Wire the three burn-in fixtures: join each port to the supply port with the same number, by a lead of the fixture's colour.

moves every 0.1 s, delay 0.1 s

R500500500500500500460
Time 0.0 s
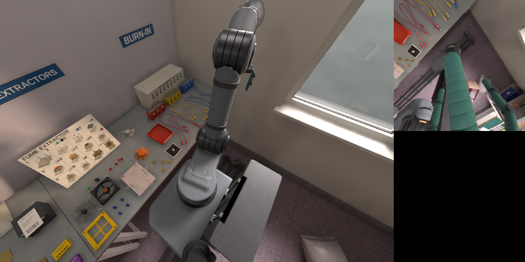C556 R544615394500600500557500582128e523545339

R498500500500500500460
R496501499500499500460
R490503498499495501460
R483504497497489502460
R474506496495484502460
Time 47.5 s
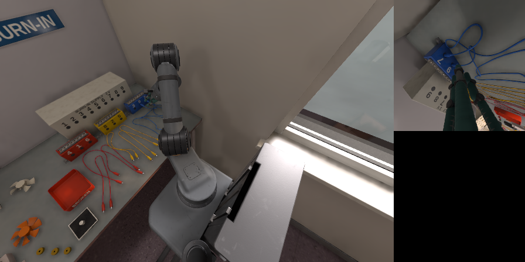C556 R420662419434573517571569483024e474564368

R508493467498470487500
R509494467500470488500
R509494467501469488500
R508495467502469489500
R508496468503469490500
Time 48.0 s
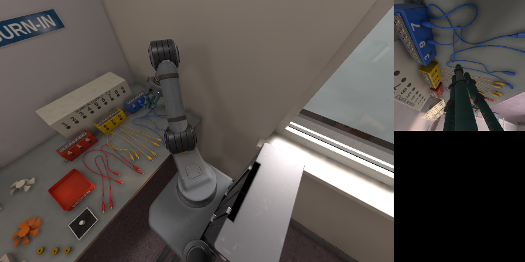C556 R424658401452586484582550529024e473561366

R509497468504467492500
R510498470503466495500
R510499472502466497500
R510500475500465498500
R511502478497463500500
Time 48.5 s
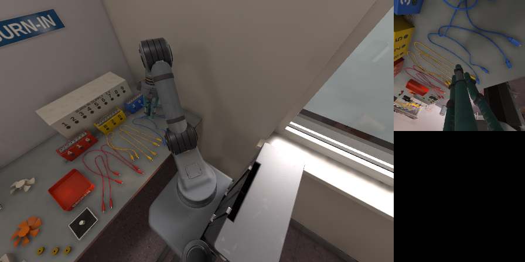C556 R430657384477592468553539576024e468558362

R511503483495463501500
R511504488492464502500
R510505492489464501500
R509507496487464499500
R507508500486464497500
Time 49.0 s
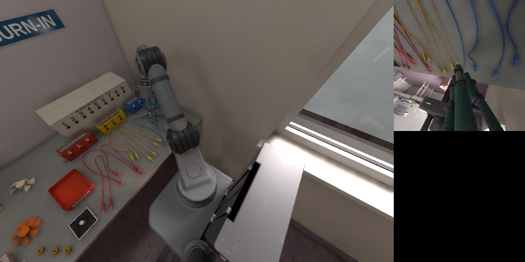C556 R436659377505586449493551586024e461567368

R506510502487464496500
R505511504488464494500
R505512506490465493500
R503514507492468493500
R503518508496476495500
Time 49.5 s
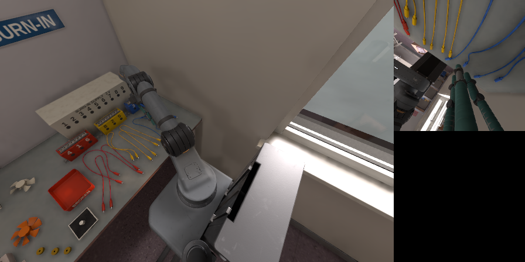C556 R440664379548571449451570552024e441594373

R504520507499485498500
R504515506
R501509503500498500500
hold
hold
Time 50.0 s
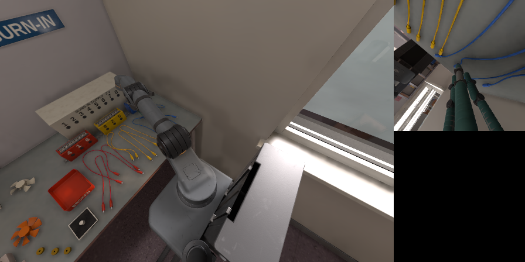C556 R441672382560568458445573539024e433605370

hold
hold
R505501496
R510503492499499499500
R514505490498497498500
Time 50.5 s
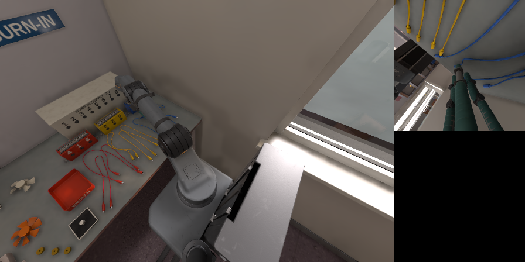C556 R442672381560568458445574539024e434603370

R515507488498496496500
R513508489497494495500
R511508492496493494500
R508507495497495495500
R505507496498497497500
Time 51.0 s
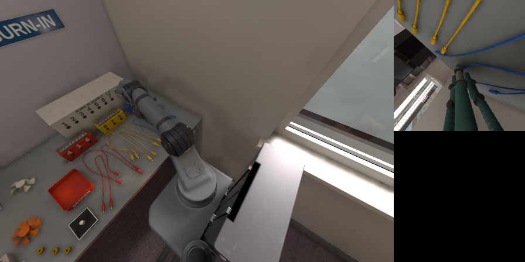C556 R449677375570560461448580529024e433601369

R502506498499498499500
R501505499499499499496
R500504500
R500503500500500500477
hold
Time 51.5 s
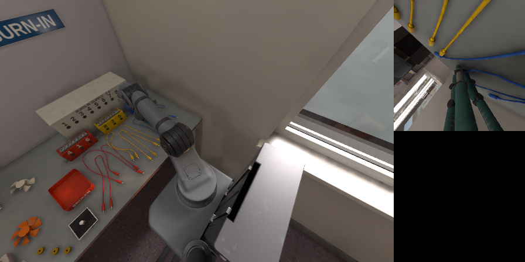C556 R450679375572557461450582527020e432605368

R501502501
R501502501
hold
hold
hold
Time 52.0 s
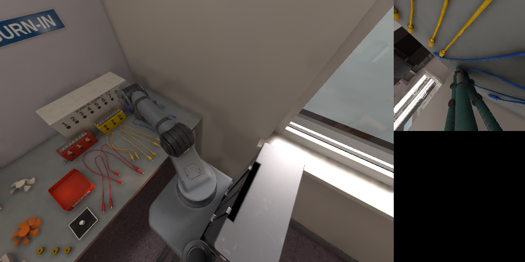C556 R450679375572557461449582527015e432605368

hold
R501499501
R501494501
R500484500501504501500
R500476500501509501500
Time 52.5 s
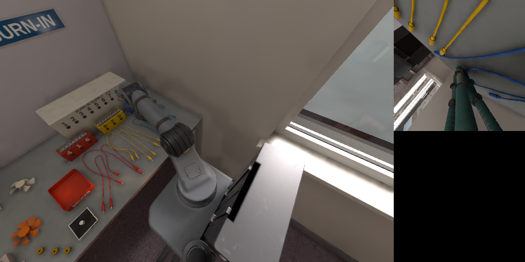C556 R450677375572558461449582527014e432604368

R501476501502520503500
R501481502504530506500
R501485502507536508500e550475522
R500487502510536507500
R497488503512537506500
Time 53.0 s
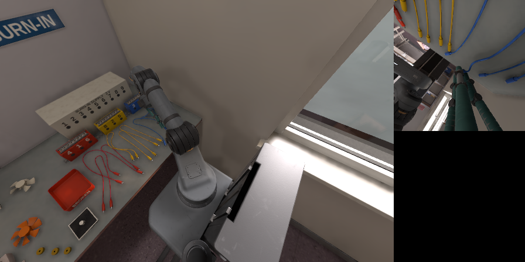C556 R450667375541568439462573557014e447592376

R493490503513537505500
R492492505512536504500
R491493506512536502500
R488495508510538500500
R486496509507537499500
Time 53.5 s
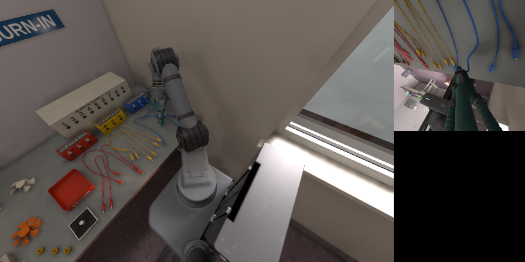C556 R446662378494584445509555583013e471571374

R484498512504537499500
R483500514502537499500
R482501515499536501500
R481502516497535504500
R480503517496535506500
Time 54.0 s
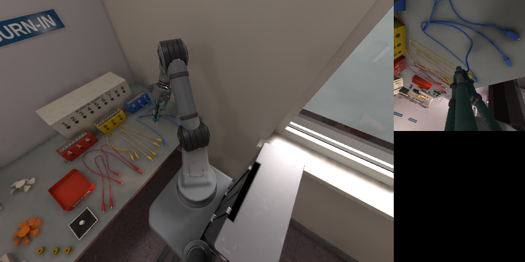C556 R437662385462585464562552558013e480561369

R479503517496534508500
R479504516497533510500
R479505517497533511500
R478505517498532512500
R478506516500530512500
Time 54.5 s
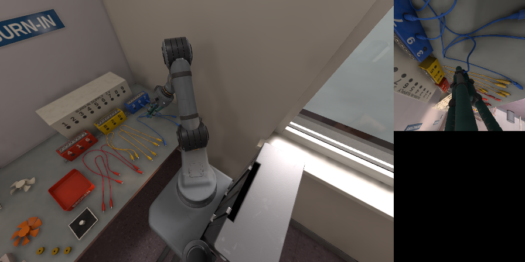C556 R425664395433574493574567507013e484560368

R478507515502531512500
R477507516503532511500
R476509518504531508500
R475510519504529506500
R475510519504520503500
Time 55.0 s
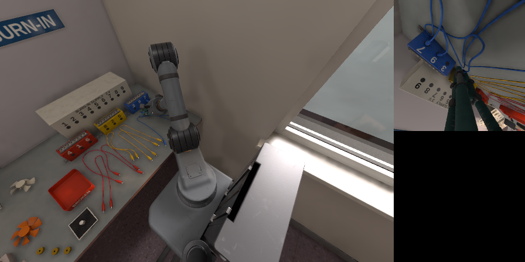C556 R413668403428560536552580471013e472564370

R476509518503510501500
R483506513501504500500
R491503507
R496501502
R498500500
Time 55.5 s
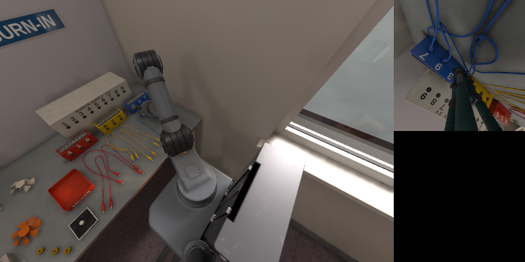C556 R405672410434558548546582466013e457571369

hold
hold
hold
hold
hold
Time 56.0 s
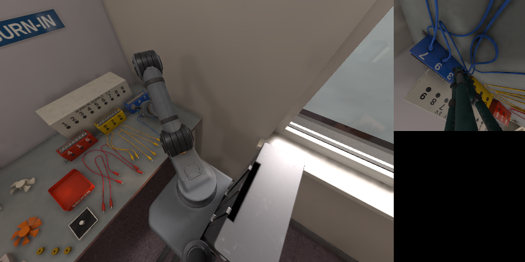C556 R404672410434557548546582466013e456571369

hold
hold
R498500501500501500500
R496500503
R494500504499502499500
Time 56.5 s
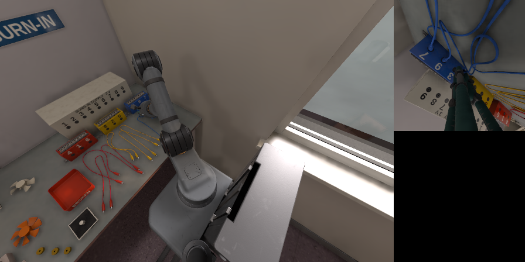C556 R404672410434557549546582466013e456571369

R493500504498502498500
R493500504
R493500505500501499500
R494500505
R494500504
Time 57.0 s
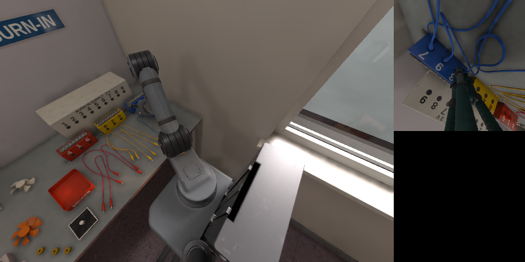C556 R400672413437560549547580463013e453570367

R495500504
R493500505
R492499505
R491499506
hold
